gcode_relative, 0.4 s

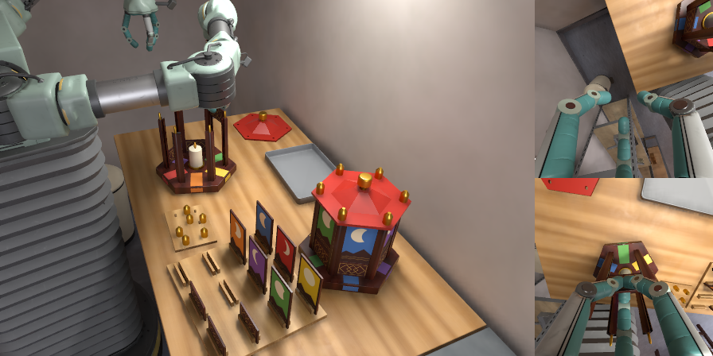R 525 -91 191, -5 -2 -100, -50 -86 4, 1, tips 0 -8 146, 6 2 145, -9 6 147. L 450 222 283, 0 0 -100, 0 -100 0, 43, tips 0 30 147, 25 -15 147, -25 -15 147. Base. Camera 60 -1008 713, 46 66 -60, 83 -55 4

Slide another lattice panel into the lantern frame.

T1 G91 G1 X3.0 Y0.1 Z-43.3 A-0.8 B13.2 C-0.1 S0.0
T1 M100 (thumb) 0.0 -1.9 1.6
T1 M100 (index) 2.2 1.5 1.6
T1 M100 (middle) -2.3 1.1 2.1
T2 G91 G1 X-0.1 Y-0.3 Z0.1 A0.0 B0.0 C0.0 S43.6
